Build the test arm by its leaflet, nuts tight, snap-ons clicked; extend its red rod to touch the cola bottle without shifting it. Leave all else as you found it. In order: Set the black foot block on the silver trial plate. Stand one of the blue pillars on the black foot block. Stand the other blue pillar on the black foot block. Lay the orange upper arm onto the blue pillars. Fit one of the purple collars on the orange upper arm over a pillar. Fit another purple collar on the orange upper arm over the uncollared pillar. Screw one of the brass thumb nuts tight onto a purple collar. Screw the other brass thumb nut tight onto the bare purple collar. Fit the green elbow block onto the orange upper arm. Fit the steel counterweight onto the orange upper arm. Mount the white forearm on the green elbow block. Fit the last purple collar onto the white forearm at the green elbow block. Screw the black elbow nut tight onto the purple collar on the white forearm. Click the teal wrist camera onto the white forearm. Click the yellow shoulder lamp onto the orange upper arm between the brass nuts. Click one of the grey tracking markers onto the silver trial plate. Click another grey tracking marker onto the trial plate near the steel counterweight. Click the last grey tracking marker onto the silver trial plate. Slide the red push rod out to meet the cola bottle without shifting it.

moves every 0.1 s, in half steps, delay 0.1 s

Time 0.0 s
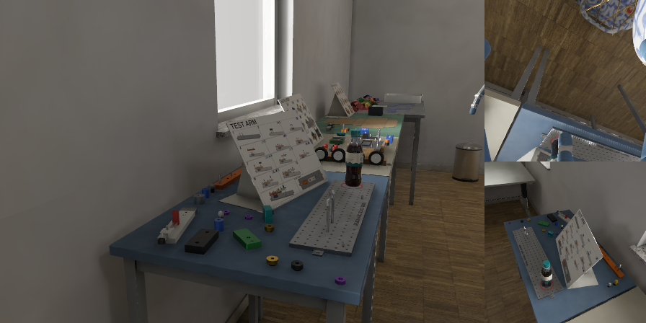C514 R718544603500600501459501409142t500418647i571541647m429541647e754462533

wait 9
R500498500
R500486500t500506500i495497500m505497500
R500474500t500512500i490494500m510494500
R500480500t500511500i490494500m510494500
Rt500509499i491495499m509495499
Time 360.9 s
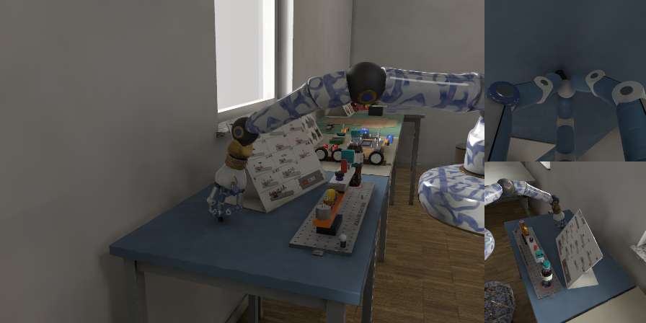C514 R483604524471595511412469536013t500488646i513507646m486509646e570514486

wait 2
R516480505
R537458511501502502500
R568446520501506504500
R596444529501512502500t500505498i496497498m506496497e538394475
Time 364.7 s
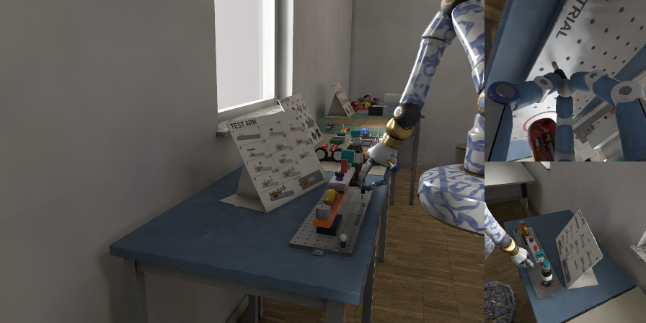C514 R596598561460590519416456533013t500487647i513507646m485508647e652466549

R501506502
R500506500498500501500i497498498m505496497
R500506500
R502508499e510512511
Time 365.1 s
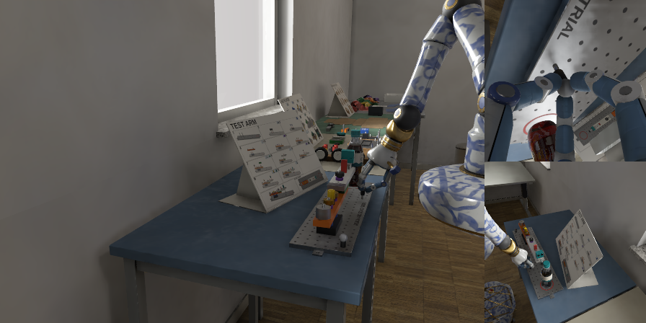C514 R595599561459589518417455533013t500487647i513507646m485508647e653468551

R501510497e511516513
R500510500e508514512
R500510500e506514513
R500508500e508514512
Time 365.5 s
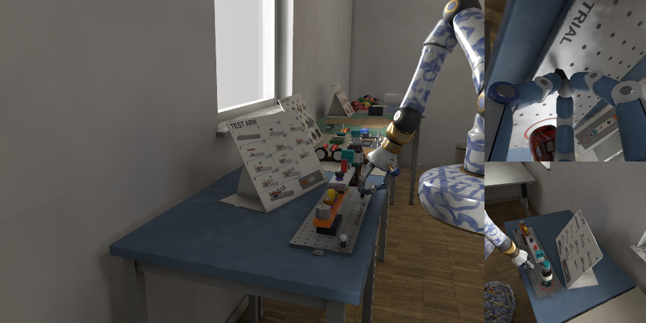C514 R596601561459589518417455533013t500487647i513507646m485508647e655471553

R500506500e508512510
R500504500
R500500500i497496498m507495496
Rt500505497i496496498
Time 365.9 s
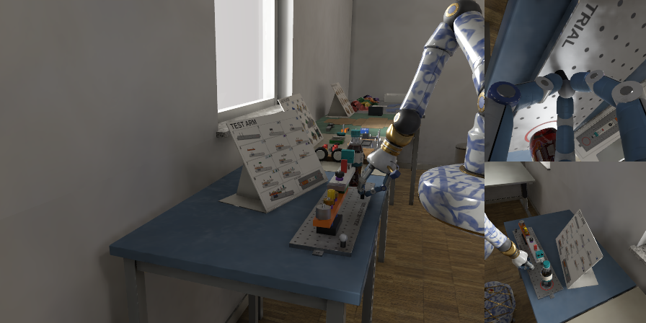C514 R596602561459589518417455533013t500488646i513507646m485508646e656473555

R500500500
hold
Rt500505498
hold
Rt500507497i494496497m508493495
Rt500511495i489493494m514491492
R502502499t500512494i488492493m515490491
R502504499e508510506
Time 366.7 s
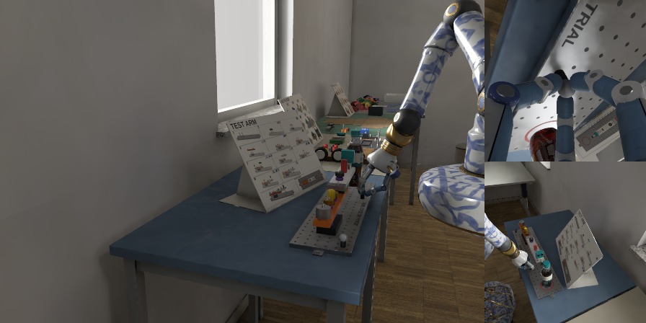C514 R596602561459589518417455533012t500488646i512507646m486508646e656473555

R500506500t500512494i487491493m516489491e511512509
R500508500t500513493i485490491m518487489e509514509
R500510500t500514492i483489489m520486487e508514510
R500512500t500515491i482488488m521485486e506516513
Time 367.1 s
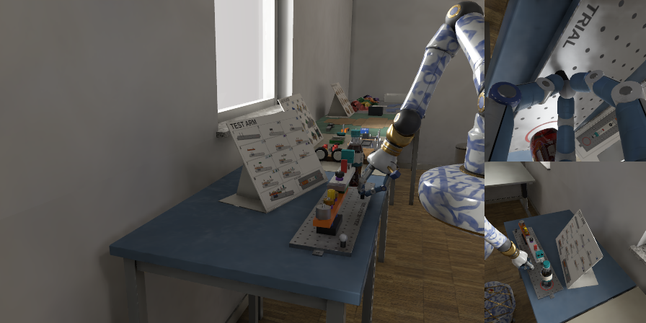C514 R596602561459589519417455533011t500490646i512507645m486509646e659474556

R500514500t500514492e506518513
R500514500e504516511
R500514500t500514492i481488488m521487487
hold
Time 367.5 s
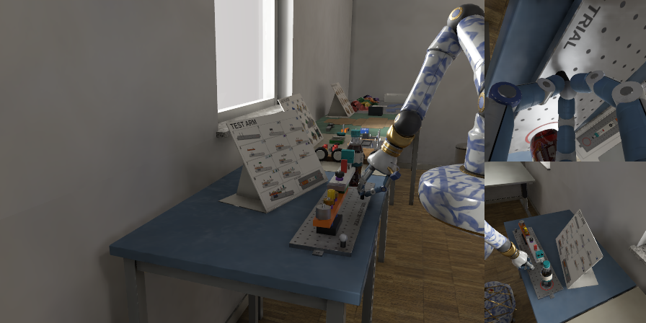C514 R596603561458589519417454533011t500491645i512508645m486509646e660476557

hold
R500506500t500507497i490493495m511492495
R500498500t500499500i500499500m500499500
R498498501t500499500i501500500m499500500
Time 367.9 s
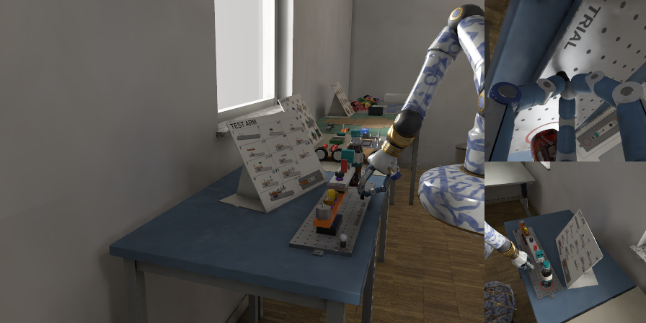C514 R596603561459589519417455533011t500490645i512508645m486510646e660475556

R500496500t500499500i501501500m499501500
R509480495499502498500t500499499i501501499m499501499
R516466490497508497500t500498499i502501499m498501499
R518472485492528490500t500492500i505502500m496502500e470452460
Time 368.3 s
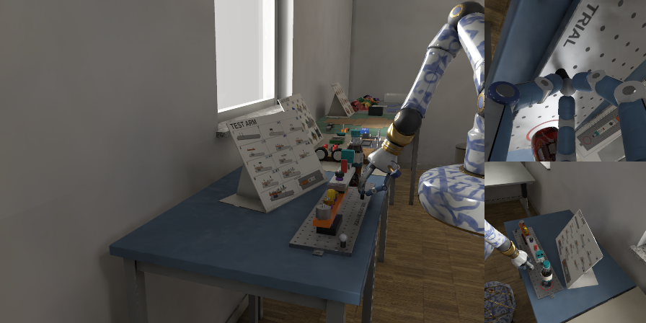C514 R597599560460590519417456535015t500488645i513509645m485511646e660470552

R518488484486542484500t500491501i504502501m497500500e447460463
R509496489489530487500i503501502m498500501e459478478
R503498495496512493500i502501501e482492491
Rt500498501
